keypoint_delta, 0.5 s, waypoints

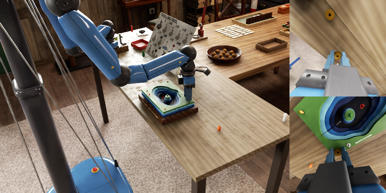R 148 746 1129, 0 100 0, -6 0 100, 25. L -280 781 1698, 0 100 1, 88 1 -48, 23. Base. Camera 830, -4 54 84, 100 8 0

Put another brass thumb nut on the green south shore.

R500501500499501525502501476 L580473331484500520519500477 B500500500
